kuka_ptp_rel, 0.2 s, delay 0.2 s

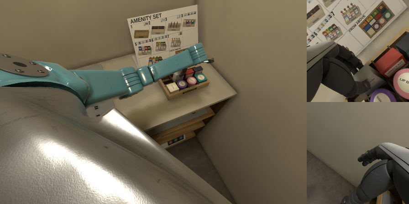R joints -44 -10 17 104 -3 -21 14, 138 -320 732, 0 0 -100, 88 -48 0, 96, tips 15 -12 123, 21 106 124, 4 106 125. L joints 44 15 -36 71 -4 -95 82, 570 270 942, 0 -1 -100, -50 -87 1, 21, tips 17 -27 124, 24 -64 126, 6 -63 125. Torso joints 427. Base. Head 40 58. Camera 86 44 1469, 40 34 -85, 65 -76 0

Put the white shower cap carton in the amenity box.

L: PTP_REL {A1 -0.23, A2 -0.19, A3 -0.09, A4 -0.66, A5 -0.19, A6 0.71, A7 0.28}
L: GRIP(6.6)
